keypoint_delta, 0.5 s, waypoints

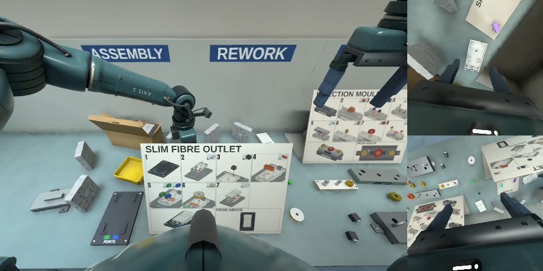R 299 155 273, 0 100 0, -100 0 0, 110. L -60 415 369, 1 100 1, 31 0 -95, 68. Base. Head 0 43. Camera 524, 0 68 73, 100 0 0

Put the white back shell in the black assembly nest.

R500500500 L500593498499500500499500500 B500500500
